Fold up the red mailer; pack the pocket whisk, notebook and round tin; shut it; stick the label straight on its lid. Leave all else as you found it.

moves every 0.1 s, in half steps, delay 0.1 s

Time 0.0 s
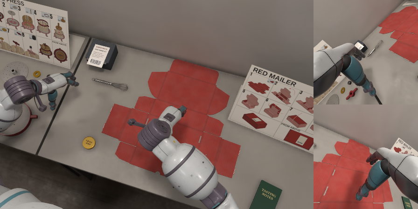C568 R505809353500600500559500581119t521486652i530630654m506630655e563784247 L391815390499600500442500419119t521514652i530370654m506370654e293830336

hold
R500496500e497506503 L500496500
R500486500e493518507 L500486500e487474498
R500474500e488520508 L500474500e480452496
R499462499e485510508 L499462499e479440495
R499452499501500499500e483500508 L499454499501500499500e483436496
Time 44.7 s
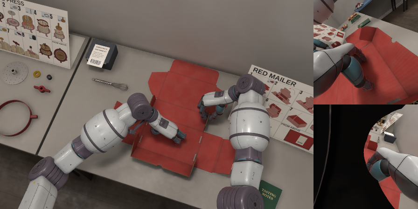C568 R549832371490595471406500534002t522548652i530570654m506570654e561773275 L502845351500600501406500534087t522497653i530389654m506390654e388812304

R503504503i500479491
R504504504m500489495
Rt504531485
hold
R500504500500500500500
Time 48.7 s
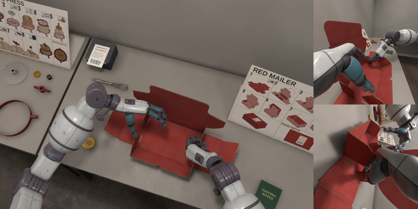C568 R538836341523574564406500534000t520551652i529568653m506567653e595802198 L483811350541577451409527467110t521507653i530377654m506377655e369818292

L476520500454460479500m500497500
L476524500454460479500t500502500i500498500m500497500
L477526499457462482500
Rt511532484 L480524496460464482500t500502500i500498500m500498500
L483524496460464482500m500498500
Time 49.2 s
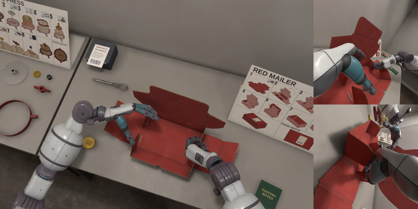C568 R538836341523574564406500534000t520551652i529568653m506567653e595802198 L478814350570547446433519429118t521511653i530373654m506373655e362830272

L483524496461466484500t500502499i500498499m500498499
L486522496465470485500
L489516497474476489500i500497499m500499500
L493512498482484492500t500501500
L497508500490490495500t500501500
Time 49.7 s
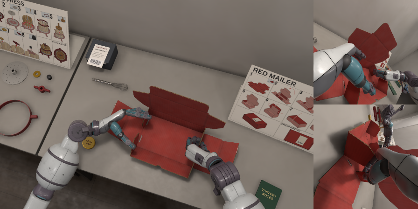C568 R538836341523574564406500534000t520551651i529568653m506567653e595802198 L474818350589520459458500409119t521513652i530374655m506370654e360837253

L500506500
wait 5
L501502501
hold
hold
hold
hold
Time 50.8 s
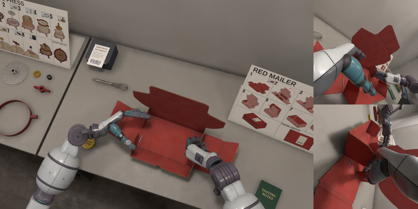C568 R538836341523574564406500534000t520551651i529568653m506567653e595802198 L474818350591517462462497408119t521514652i530372654m506370655e360838250

hold
hold
Rt512532484i500478489
hold
hold
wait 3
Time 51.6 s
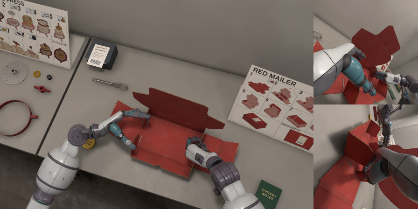C568 R538836341523574564406500534000t522551652i531567653m506567653e595802198 L474819350591517462462497408119t521514652i530372654m506370655e360838250

hold
hold
Ri497477488
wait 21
Rt511531484i498476488
hold
hold
Ri500477489
hold
hold
hold
hold
hold
hold
hold
hold
hold
hold
hold
hold
hold
hold
Le465480515
Le432460532
Le423450540
Le427448539
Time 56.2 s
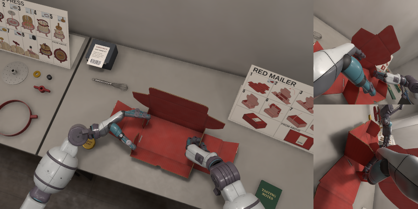C568 R538836341523574563406500534000t522551651i529568653m506567653e595802198 L474818350591517462461497408119t521514652i530372654m506370655e353834254

Le434446540
Le441444539
L499502501e447444540
Le454444539
L499502501e458446537
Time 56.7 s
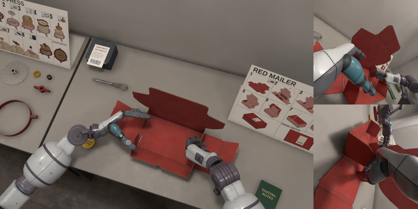C568 R538836341523574563406500534000t522551651i529568653m506567653e595802198 L474818349591516461461497408119t521514652i530372654m506370655e336820264

Le464448538
Le470450535
Le474452531
L500500503e479454530
Le482460527
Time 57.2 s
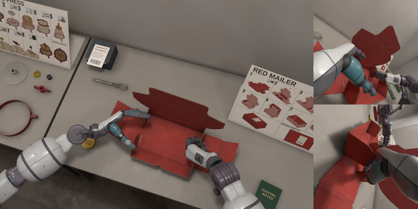C568 R538836341523574563406500534000t522551651i529568653m506567653e595802198 L474818349591516461461497408119t521514652i530372654m506370655e327806274

hold
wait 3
Rt511530485i500476488
hold
hold
L499520501
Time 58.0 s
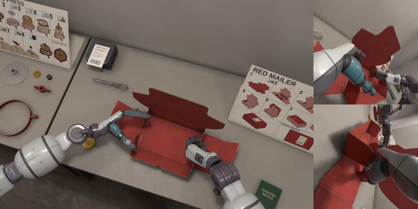C568 R538836341523574563406500534000t522551651i530568653m506567653e595802198 L474819350591516461461497408119t521514652i530372654m506370655e325801277

L499538501500502500500
L499546499500504500500
L500540500503504500500t500497501i500501500m500503500
L500530503504502499500
L501526504503500500500t500495501i500501500m496501500
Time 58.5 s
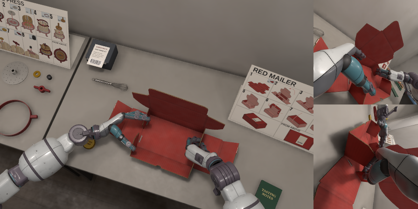C568 R538836341523574563406500534000t522551651i530568653m506567653e595802198 L473826350590517460459500409119t522513652i530375655m511372654e329807274

L504522507501502499500t498496501i500500499m495503500
L504520510500502500500t496494501i500497499m495501500
L505518512t495491502i500498499m495501500
L506516513498502504500t494487503i500499500m495501501
R500506503 L506516513497502505500m495500500
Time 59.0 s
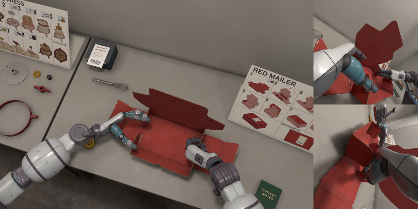C568 R538836341523574563406500534000t522551651i530568653m506567653e595803198 L474827351590518460459504409109t529508654i530381657m511377655e332812272

L506516513
L506516513496502504500
L505516512
L504516513498502504500t492496500i500501500m495497500
L504518513
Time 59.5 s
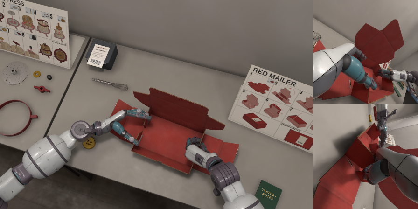C568 R538836341523574563406500534000t522550651i530568653m506567653e595803198 L475827353589520459457504410100t530501656i530379656m511381655e333810275

L505518514498502504500
L505518512
L505518512499502501500
L505518512500502503500t491497499i500497499m495497499
L504518513500502503500
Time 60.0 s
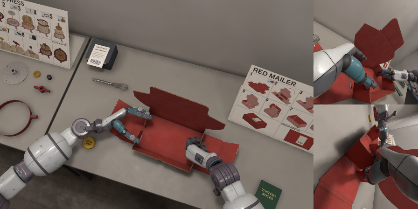C568 R538836341523574563406500534000t522550651i530568653m506567653e595803198 L476827355588522458455506411094t531498656i530385657m511383655e334810277

L502520511501502501500
L502520511503502500500t491497500i500497499m495497500
L502520511506502500500i500498498m495498500
L505520512506502500500
L505520509506502500500
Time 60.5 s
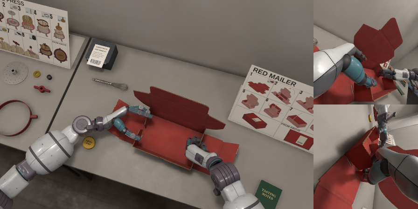C568 R538836341523574563406500534000t522550651i530568653m506567653e595802198 L476827357587525457454510412087t533493655i529387657m510385655e337811278

L504520510507502499500t489499499i500500499m496498500e514512498
L502520511509502498500
L504520510510502499500t488499499i500502500m497499500
L504520507508502500500t488499499i500503499m497501499
Lt488499499i500504499m497502499
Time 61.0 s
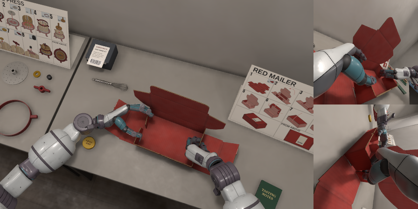C568 R538836341523574563406500534000t522550651i530568653m506567653e595802198 L477828359586527457452517414079t534486655i529387656m508387655e340813278

Lt488499499i500505499m498503499
L503518503501500499500t488497499i500507500m498505500
Lt489497499i500508500m498506500
Lt490497499i500508500m498507500
Lt491497500i500507500m497507500
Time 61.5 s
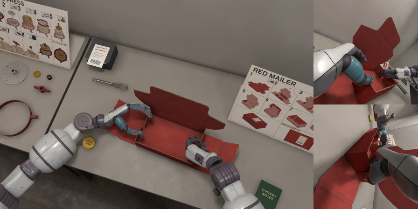C568 R538836341523574563406500534000t522550651i530568653m506567653e595802198 L477828359586527458452519414061t531477653i529397655m508394654e341815278

Lt492497500i500506500m497508500
Lt492497500i500505500m498508500
Lt493497499i500505499m498509499
Lt493496499i500505499m498509499
Rt509525489i499479489m501493497
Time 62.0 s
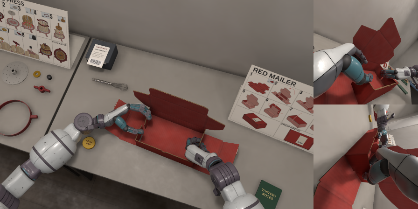C568 R538836341523574563406500534000t522550651i530568653m506567653e595802198 L477828359587527458452520414049t528472653i529407654m508398654e341815278

Rt504511496i499491496m500497499
Rt499500500i499500500m499500500 Lt494497500i500502500m498509500
Rt499500500i499501500m500501500
Rt500500499i500501500m500501500
Rt501500500i499501500m500501500 Lt494497499i500502500m498509499
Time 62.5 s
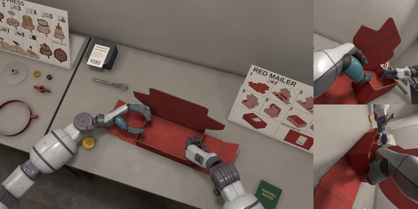C568 R538837341523574563406500534000t522548652i531569654m506568653e595802198 L477828359587527458452520415042t528468652i529410654m508401655e342815278

Rt501499500i499502500m500502500
Rt501498500i499503500m500503500
Ri500501500m500501500 Lt494498500i500502500m497509499
Rt500495500i500504500m500504500
Rt499494501m500505501
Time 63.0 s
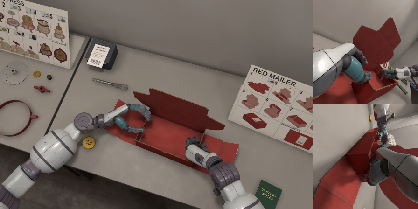C568 R538837341523575563406500534005t522546652i530572654m506571653e595802198 L477828360587527458452520415037t527465652i529413654m508403655e342815278

Ri500504501 Lm498509499
R500500503t499496501m500503501 Lt495502500m498508499
R500476503t500496500i500504500m500504500 Lt495504500i501499500
R501446501t500498501i500501500m500501500 L500518497t494505500i501498500
R510432496497498505500t500496500i500504500m500504500 Lt494505501m498506500
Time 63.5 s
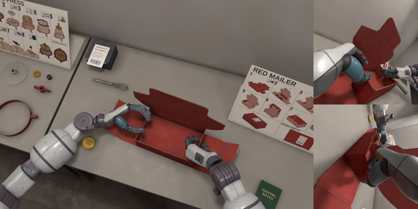C568 R538833341523574563406500534018t521539653i530577654m506578654e595802198 L477828360587527458452521415036t527466652i530413654m508405655e342815278

R520440490494496511500t500498500i500502500m500502500
R542456481487494522500t500497500i500503500m500504500
R561472469480492534500i500501500m500501500
R578482465477492540500t500497500i500502500m500502500 Lt494505500i500499500
R581486462475490544500t500499500m500501500
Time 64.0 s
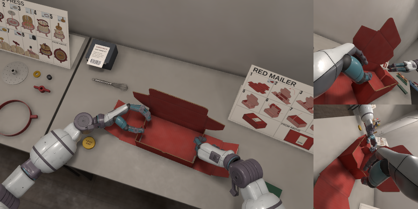C568 R547820334505583555406486530025t521535653i530581654m506581654e602792195 L477828360587527458452520415038t527467653i530412654m508406655e342815278

R580498463475490544500t500498500i500502500m500502500
R578510465476490543500
R577528463476490543500t500498500i500502500 Lt495502500i500501500
R576540464475490541500i500501500m500501500 Lt495501500
R567546470477492537500i500501500 Li500502500m498506499
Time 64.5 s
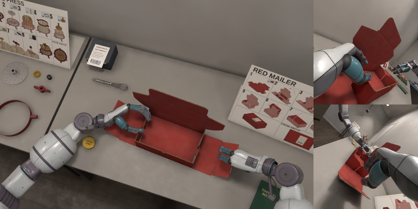C568 R566822322466587536415456528030t521533653i530583654m506583654e603791189 L477828359587527458452520415038t527467652i530411654m508406655e342815278

R559542473480494532500 Li500501500
R544534480486494523500e492510515 Lt494502500m498505499
R526524487491496514500 Lt494503500i500499500
R513514496494498505500
R506506500
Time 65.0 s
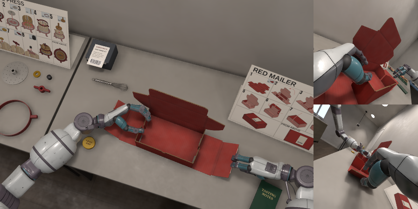C568 R577830316446581523425441530031t521532653i530584654m506584654e601795193 L477828359587527458452520415038t527467652i530412654m508406655e341815278

Lt494504501
Lt494503501
hold
hold
R500502503499500501500 Lt494504500
R499500501 Li500499500
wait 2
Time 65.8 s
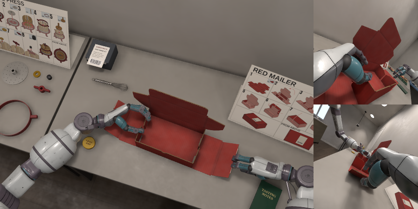C568 R577830315445581522425441531031t521532653i530584654m506584654e600795193 L477828359587527458452520415038t527468653i530411654m508407655e342815278

Lt494503500i500501500
Lt494501500
R496508504i500499500 Li500502500m498505499
R485518508m500499500
R475526511t500502500i500498500m500497500
R471526513t500501500i500499500m500499500 Lt494503500i500499500
R471526513500500497500t501508499i500496499m500498499
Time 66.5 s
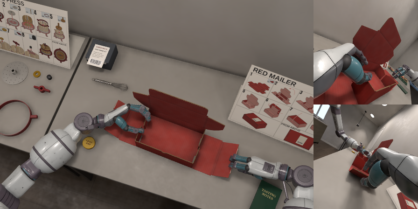C568 R574833316445581522425441531030t521532653i530583654m506583654e599797194 L477828359587527458452520415037t527467652i530413654m508407655e342815278

R472526514499500496500t500501500i500498500m500498500 Lt494504501
R474522513t500503500i500496500m500494500
R484510509497500497500t500505501i500494501m500492501 Lt494503500
R494502505499500496500t500503500i500496500m500495500 Lt494503500m498504499
R498496504499500496500t500504500i500495500m500495500 Lt494504500i500499500
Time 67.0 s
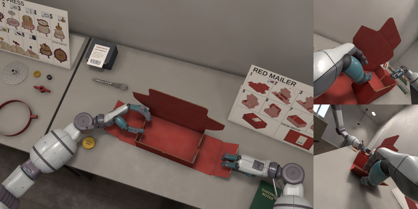C568 R567838319447582521424443531019t522538653i530578655m506577655e597800196 L477828359587527458452520415038t527468653i530412654m508407655e342815278

R497498503499500496500t500504500i500494500m500494500
R497498503499500496500i500495500 Lt494502500
R496498504496500496500t500504500i500494500m500494500 Lt494501500i500502500m498505499
R497498505496500496500t500505500i500494500m500495500 Lt495500500
R490492507498500491500t500505500i500494500e511482503
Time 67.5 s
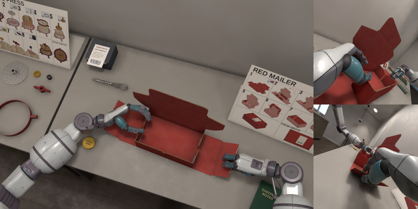C568 R566837319451585520421447532005t522543653i530570655m506568655e598798196 L477828359587527458452520415038t527468652i530411654m508407654e342815278

R475478511494500481500t500507498i500495498m500497498
R464464516489500472500t501518493i500490495m501494496 Lt494502500i500499500
R458462519486500467500t503527488i499485492m501491495 Lt494503500m497504500
R458466519486500464500i499484492m501491495 Li500498500
R459468518486500464500t503526489i499483492m501490495
